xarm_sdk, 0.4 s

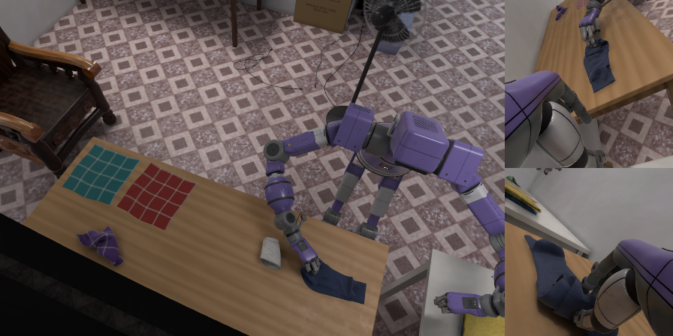R 532 -127 829, 29 45 -85, 46 71 53, 16, tips 15 29 125, 24 59 126, 6 61 126, -10 40 66. L 501 317 972, 1 0 -100, -26 97 0, 24, tips 15 -19 124, 15 -74 125, 7 -43 74, -10 -40 66. Base. Camera 964 -211 2184, -47 -21 -86, -43 90 1
right.set_servo_cartesian([532.1, -126.9, 828.9, 147.9, 0.0, 146.9])
right.set_gripper_position(139)
right.move_thumb(15.5, 29.0, 125.0)
right.move_index(24.3, 58.6, 126.2)
right.move_middle(6.4, 60.7, 125.7)
right.move_ring(-10.0, 39.9, 66.1)
left.set_servo_cartesian([501.0, 317.4, 971.7, 180.0, 0.3, -164.8])
left.set_gripper_position(214)
left.move_thumb(14.9, -19.3, 124.2)
left.move_index(15.0, -73.9, 125.4)
left.move_middle(6.6, -43.1, 74.3)
left.move_ring(-10.0, -40.0, 65.8)
base.move(0.0, 0.0, 0.0)

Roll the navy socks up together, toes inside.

right.set_servo_cartesian([532.7, -125.6, 826.8, 147.9, 0.0, 146.9])
right.set_gripper_position(0)
right.move_thumb(15.0, 37.1, 124.5)
right.move_index(23.6, 47.6, 125.2)
right.move_middle(6.5, 53.1, 125.2)
right.move_ring(-10.0, 39.9, 66.2)
left.set_gripper_position(212)
left.move_thumb(14.7, -19.1, 124.0)
left.move_index(14.9, -73.6, 125.4)
left.move_middle(6.5, -43.2, 74.5)
left.move_ring(-10.0, -40.0, 65.9)
base.move(0.0, -0.1, 0.0)
